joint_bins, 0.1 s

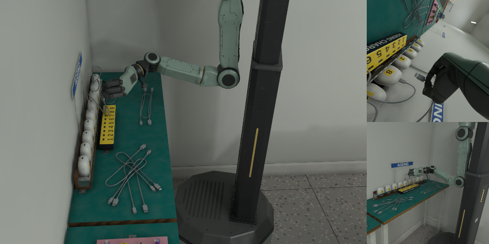R joints -7 -12 116 68 -54 -145, 540 226 189, 92 31 -23, -31 95 5, 0, tips 22 47 129, 25 64 131, 9 54 77, -13 52 68. Torso joints 701. Base. Camera -9 1732 1114, 11 -82 -56, -99 -16 4

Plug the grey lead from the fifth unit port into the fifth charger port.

128 128 129 127 128 129 0 128 128 128 128 128 128 128 128 128 128 128 128 121 128 128 128
